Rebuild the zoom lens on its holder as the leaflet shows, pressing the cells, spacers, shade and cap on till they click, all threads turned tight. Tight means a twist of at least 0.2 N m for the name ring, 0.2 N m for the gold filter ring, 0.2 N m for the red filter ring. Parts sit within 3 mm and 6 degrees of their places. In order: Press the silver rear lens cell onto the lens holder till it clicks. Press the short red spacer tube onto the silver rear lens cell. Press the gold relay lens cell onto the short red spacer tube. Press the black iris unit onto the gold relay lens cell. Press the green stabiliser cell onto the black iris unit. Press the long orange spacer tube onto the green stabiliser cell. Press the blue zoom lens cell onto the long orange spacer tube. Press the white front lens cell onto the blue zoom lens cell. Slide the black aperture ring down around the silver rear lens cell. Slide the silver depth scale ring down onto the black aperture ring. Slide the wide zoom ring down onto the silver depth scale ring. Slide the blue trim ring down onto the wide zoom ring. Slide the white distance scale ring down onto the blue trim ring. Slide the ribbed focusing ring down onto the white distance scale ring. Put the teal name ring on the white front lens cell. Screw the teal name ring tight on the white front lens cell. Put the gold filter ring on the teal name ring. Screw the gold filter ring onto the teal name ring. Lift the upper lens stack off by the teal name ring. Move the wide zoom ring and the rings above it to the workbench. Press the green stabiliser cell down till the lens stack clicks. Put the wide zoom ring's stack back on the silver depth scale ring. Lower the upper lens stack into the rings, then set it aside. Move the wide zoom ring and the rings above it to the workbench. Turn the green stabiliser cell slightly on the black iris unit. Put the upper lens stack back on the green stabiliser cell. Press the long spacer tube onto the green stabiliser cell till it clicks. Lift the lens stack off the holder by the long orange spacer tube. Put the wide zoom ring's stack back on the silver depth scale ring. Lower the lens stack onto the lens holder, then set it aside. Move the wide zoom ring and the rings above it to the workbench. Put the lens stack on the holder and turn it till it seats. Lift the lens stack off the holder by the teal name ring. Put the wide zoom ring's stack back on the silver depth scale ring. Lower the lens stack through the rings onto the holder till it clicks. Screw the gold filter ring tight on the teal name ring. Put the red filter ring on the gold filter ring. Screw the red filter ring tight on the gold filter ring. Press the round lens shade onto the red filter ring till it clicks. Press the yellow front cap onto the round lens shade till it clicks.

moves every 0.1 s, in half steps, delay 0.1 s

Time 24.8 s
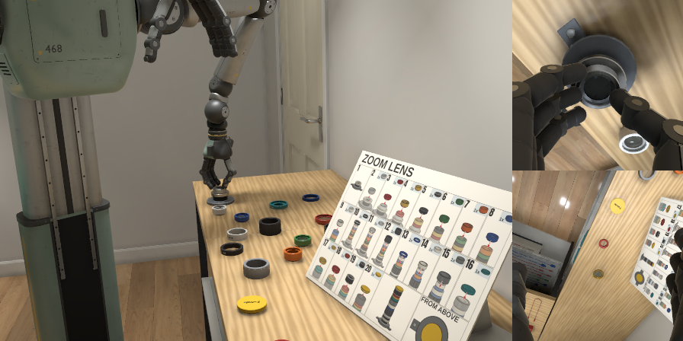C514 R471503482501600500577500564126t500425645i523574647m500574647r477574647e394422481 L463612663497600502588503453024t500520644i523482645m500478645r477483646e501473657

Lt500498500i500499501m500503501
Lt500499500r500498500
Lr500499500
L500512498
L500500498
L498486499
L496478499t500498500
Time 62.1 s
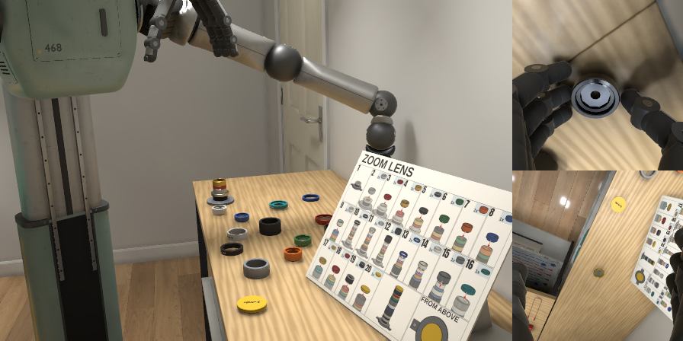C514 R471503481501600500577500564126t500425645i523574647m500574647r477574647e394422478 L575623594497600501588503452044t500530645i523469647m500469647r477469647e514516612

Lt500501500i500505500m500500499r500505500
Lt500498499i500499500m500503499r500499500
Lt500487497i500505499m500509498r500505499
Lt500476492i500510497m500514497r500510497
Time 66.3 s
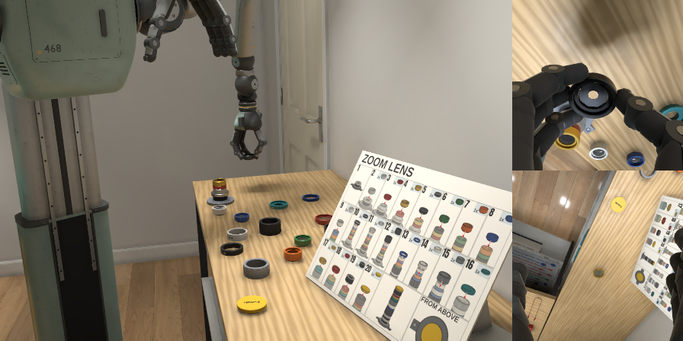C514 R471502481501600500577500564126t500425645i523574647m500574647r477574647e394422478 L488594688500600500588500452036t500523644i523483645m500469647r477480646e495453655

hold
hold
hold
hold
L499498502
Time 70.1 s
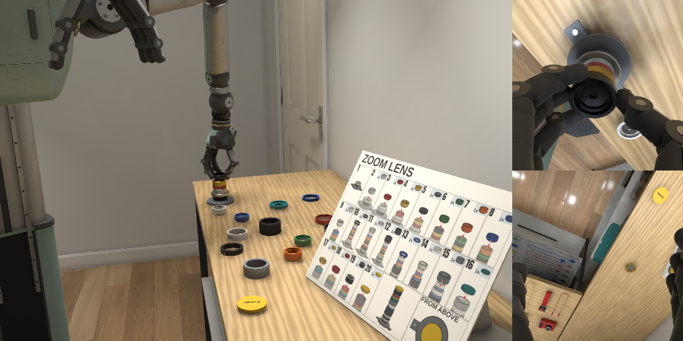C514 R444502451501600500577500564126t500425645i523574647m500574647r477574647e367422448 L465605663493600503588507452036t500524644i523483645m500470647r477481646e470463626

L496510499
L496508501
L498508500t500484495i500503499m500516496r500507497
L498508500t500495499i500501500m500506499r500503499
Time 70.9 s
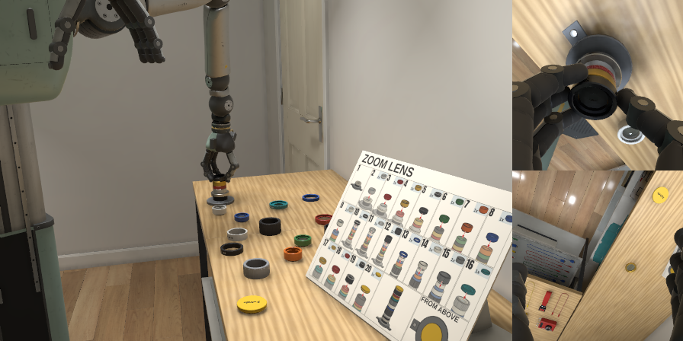C514 R444503451501600500577500564126t500425645i523574647m500574647r477574647e367422448 L465607664493600504588508452040t500526645i523482645m500468647r477479646e471466626

Lt500503500i500496500m500497500r500497500
Lt500506500i500490501m500495500r500492500
Lt500506500i500486502r500490500
Lt500504500i500489502m500499500
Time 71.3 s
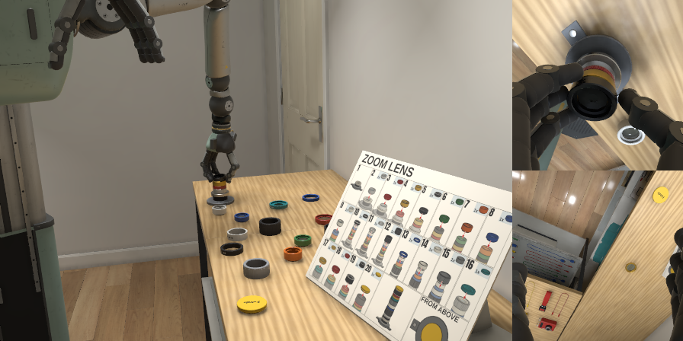C514 R444503451501600500577500564126t500425645i523574647m500574647r477574647e367422448 L465607663493600504588508452045t500528645i523479645m500466647r477476646e471466626

L496496501i500495501m500501500r500497500
L494488499497500495500m500503499
L492478500494500491500t500498500i500502500r500501500
L492476502496500493500m500505500r500503500
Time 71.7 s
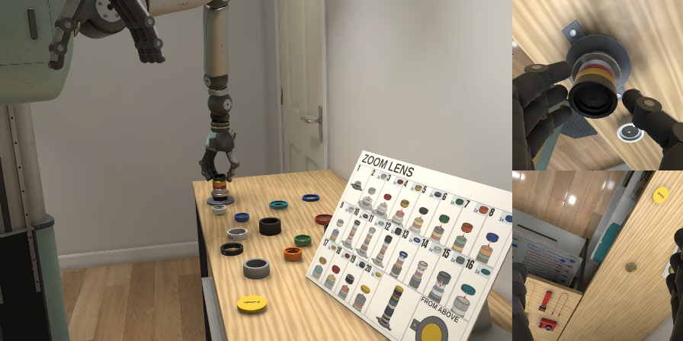C514 R444503451500600500577500564126t500425645i523574647m500574647r477574647e367422448 L465605663496600502588505452049t500532645i523469647m500466647r477469646e471466626

L492478502t500497500i500504500m500506500r500504500
Lt500495500i500505500m500509500r500505500
Li500505500m500510500r500505500
L498502500t500495500i500505500m500505500r500505500
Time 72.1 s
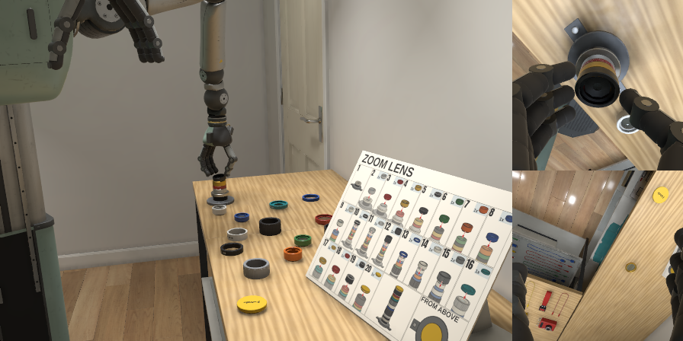C514 R444502451501600500577500564126t500425645i523574647m500574647r477574647e367422448 L464602664498600501588502452038t500528645i523473647m500473646r477473646e470463626

L496504501t500495500i500505500m500505500r500504500
L496506499t500498500i500501500m500501500r500501500
L497508497t500495499i500502500m500503500r500502500
L497512497t500494498i500502499m500504499
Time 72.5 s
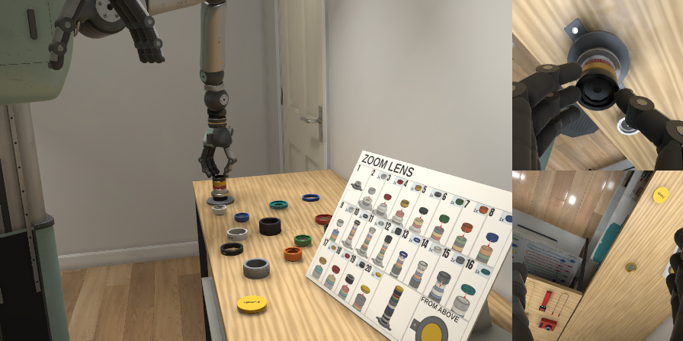C514 R444503451501600500577500564126t500425645i523574647m500574647r477574647e367422448 L464603664498600501588502452030t500525645i523478647m500477646r477477646e470463626

L497514497t500495499r500502500
L499516496t500495499
L499518494t500494499i500502500m500505500r500502500
L499520494r500502499
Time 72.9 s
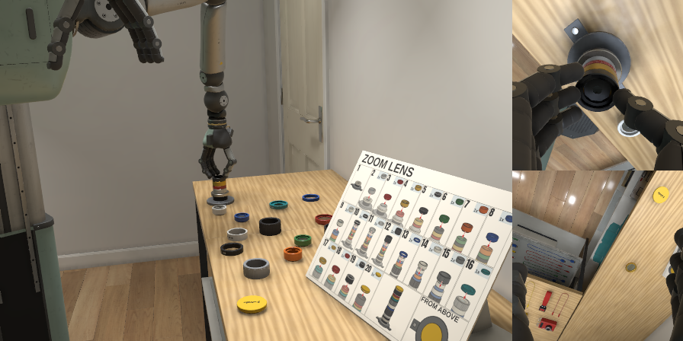C514 R444503450501600500577500564126t500425645i523574647m500574647r477574647e367422448 L464604664498600502588503452029t500523644i523479646m500477645r477479646e470464626

L496520493t500493498i500502500m500506500r500502499
hold
Lt500492498i500502500m500507500r500502500
L498520492t500491498
Lt500491498i500502499m500508500r500502500
L499518494r500502499
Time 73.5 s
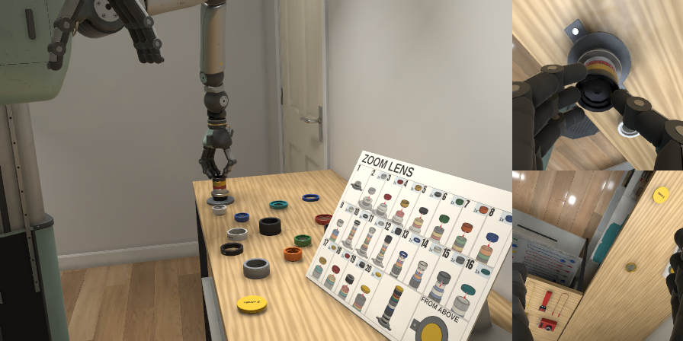C514 R444503450501600500577500564126t500425645i523574647m500574647r477574647e367422449 L464604664498600502588503452025t500520643i523482646m500477645r477482646e470465626

L497504497t500492498
L498490500t500494499r500500499
L498480500t500495498i500499500m500507499r500499500
L499472496t500497499i500498501m500506499r500498501
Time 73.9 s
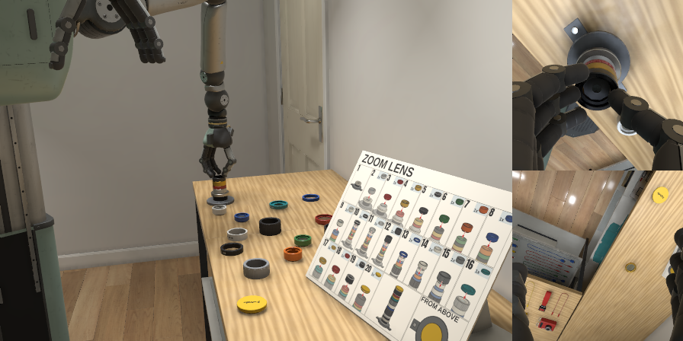C514 R444503451500600500577500564126t500425645i523574647m500574647r477574647e367422449 L464603664498600501588503452025t500519643i523484645m500477647r477483645e470464626

L507464476497500497500t500505501i500494501m500497500r500494501
L522460454497500495500t500517503i500485502m500486501r500485502
L540472427t500523503i500481501m500480501r500481501
L555492405t500520502i500484501r500484501e495462487
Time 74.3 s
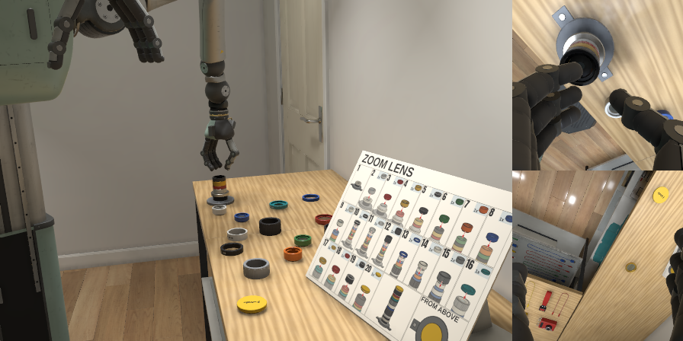C514 R444502451501600500577500564126t500425645i523574647m500574647r477574647e367422448 L468595657500600500588500452031t500523644i523475646m500475646r477474646e469455625

L562506397m500490500e498478490
L560510397
L560514397
L558516398
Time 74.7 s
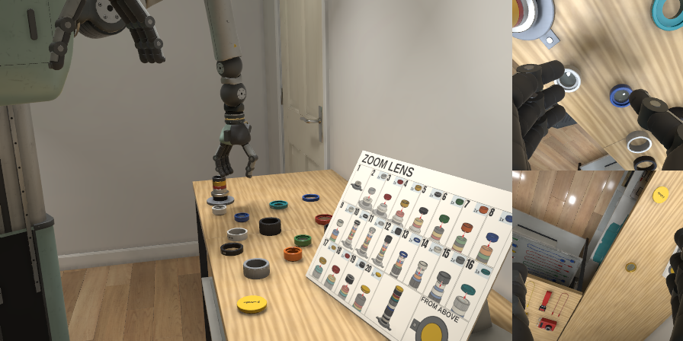C514 R444503451500600500577500564126t500425645i523574647m500574647r477574647e367422448 L482597634500600500588500452059t500539645i523462647m500462646r477462647e469449622

L558518396
L558518398
L560518397
L559518395
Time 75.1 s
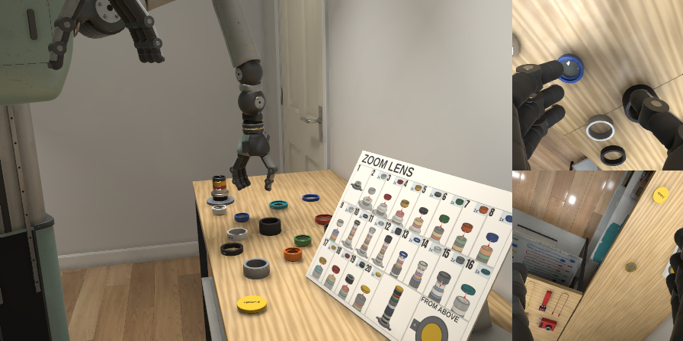C514 R444502451501600500577500564126t500425645i523574647m500574647r477574647e367422448 L495601611500600500588500452060t500540645i523462647m500462646r477462647e472454621

L560518397
L559518395
L558518396
L558518398
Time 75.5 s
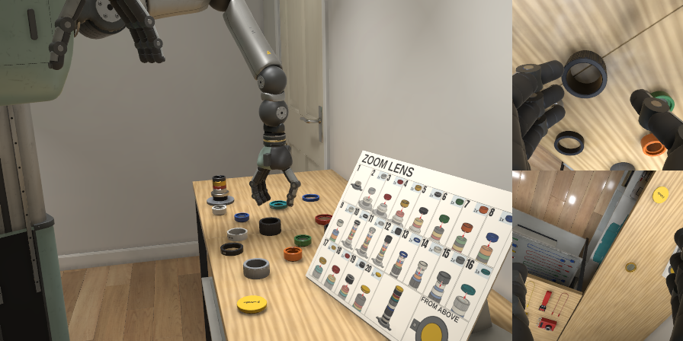C514 R444502451501600500577500564126t500425645i523574647m500574647r477574647e367422448 L509605588500600499588500452060t500540645i523462647m500462646r477462647e476469620

L556520400
L551524410
L532532437
L513538468
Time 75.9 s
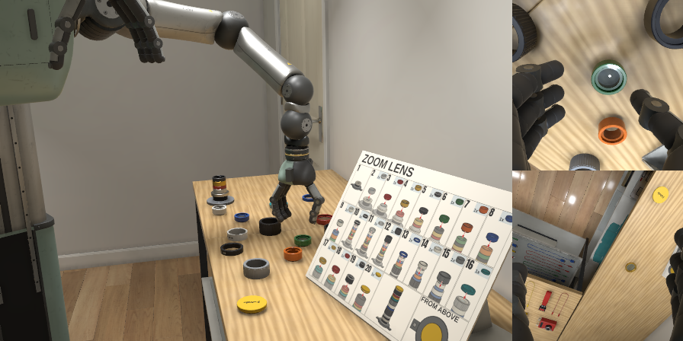C514 R444503451501600500577500564126t500425645i523574647m500574647r477574647e367422448 L521610567500600499588500453060t500540645i523462647m500462646r477462647e480494615

L502526489
hold
hold
hold
